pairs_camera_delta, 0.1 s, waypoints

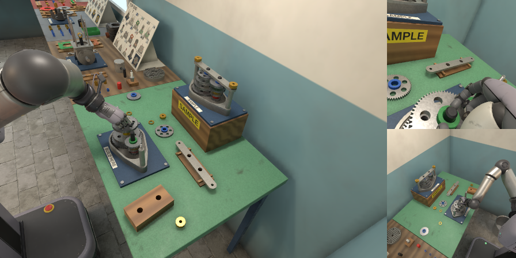R -241 -21 776, 13 41 90, 85 42 -32, 13, tips 15 21 91, 14 57 92, 5 38 53, -9 36 47. Base. Camera 636, 10 -74 -67

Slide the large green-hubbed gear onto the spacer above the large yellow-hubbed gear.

position x=-2 y=+13 z=+10 rotation rx=-0.5 ry=-0.4 rz=-0.1 grip=-13 thumb thumb_x=+1 thumb_y=+13 thumb_z=-6 index index_x=+3 index_y=-15 index_z=-8 middle middle_x=+0 middle_y=+0 middle_z=+0 ring ring_x=+0 ring_y=+0 ring_z=+0 | base forward=+0 left=+0 turn_left=+0.0
